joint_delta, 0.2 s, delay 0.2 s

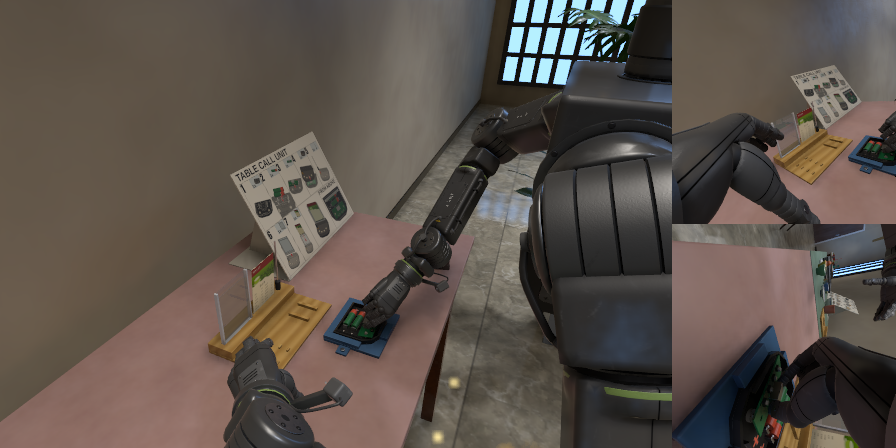R joints 58 53 -117 110 -32 -16 41, 391 -122 31, 59 7 -80, -9 100 2, 8, tips 10 25 104, 13 55 105, 5 37 53, -8 36 47, -18 35 43. L joints -21 25 15 124 79 -61 -21, 379 196 181, 9 -61 -78, -86 35 -36, 81, tips 13 10 103, 18 -89 104, 3 -89 105, -11 -90 102, -24 -88 86. Torso joints 831. Base. Camera 121 520 630, 43 -77 -47, -88 -48 0

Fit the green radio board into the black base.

R491498507492494504503492t505515496i502486496m500500500r500500499l500500500 L501500499499500500501500 B500500500
